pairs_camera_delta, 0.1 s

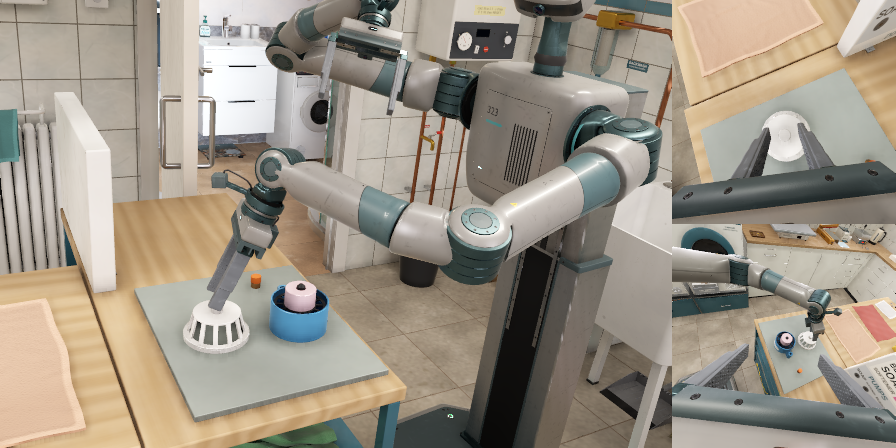R 41 -247 1329, -20 92 -33, -97 -23 -6, 128. L -213 124 1194, -47 84 27, -20 -41 89, 50. Camera 703, 9 -91 -39

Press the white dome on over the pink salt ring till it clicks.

R: position x=+0 y=+0 z=+0 rotation rx=+0.0 ry=+0.0 rz=+0.1 | L: position x=-1 y=+16 z=+7
